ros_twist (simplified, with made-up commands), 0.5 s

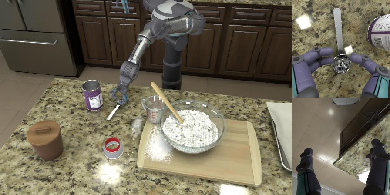R 275 -85 329, 0 0 -100, 0 100 0, 83, tips 0 -50 96, 8 49 97, -8 49 97. L 508 235 57, 36 -10 -93, 31 -92 23, 22, tips 0 17 84, 8 -16 85, -8 -16 85. Camera 882 1056 843, -41 -64 -65, -83 56 -3

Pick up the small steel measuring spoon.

right_twist: {linear: {x: 0.000, y: 0.000, z: 0.000}, angular: {x: 0.00, y: 0.00, z: 0.00}}
right_gripper: {position: 0.083}
right_thumb: {thumb_x: 0.000, thumb_y: 0.000, thumb_z: 0.000}
right_index: {index_x: 0.000, index_y: 0.000, index_z: 0.000}
right_middle: {middle_x: 0.000, middle_y: 0.000, middle_z: 0.000}
left_twist: {linear: {x: 0.008, y: -0.002, z: -0.044}, angular: {x: 0.00, y: 0.00, z: 0.00}}
left_gripper: {position: 0.022}
left_thumb: {thumb_x: 0.000, thumb_y: 0.000, thumb_z: 0.000}
left_index: {index_x: 0.000, index_y: 0.000, index_z: 0.000}
left_middle: {middle_x: 0.000, middle_y: 0.000, middle_z: 0.000}
